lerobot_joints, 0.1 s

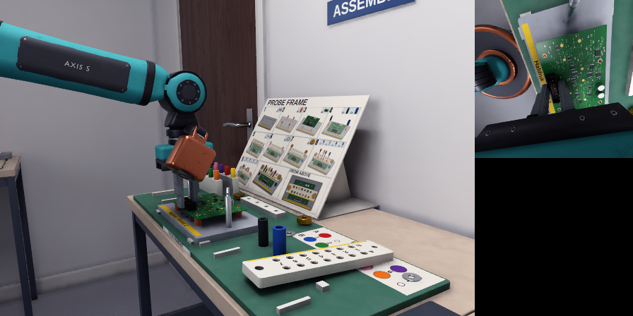R joints 5 -17 121 0 76 89, 474 -36 58, 0 0 -100, 100 -7 0, 19. Camera 178 -729 265, 51 84 -16, 85 -52 -3
{"j1.pos": 4.9, "j2.pos": -16.9, "j3.pos": 121.0, "j4.pos": -0.1, "j5.pos": 75.8, "j6.pos": 88.9, "grip.pos": 17}

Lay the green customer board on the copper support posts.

{"j1.pos": 4.9, "j2.pos": -16.9, "j3.pos": 121.0, "j4.pos": -0.1, "j5.pos": 75.8, "j6.pos": 88.9, "grip.pos": 31}
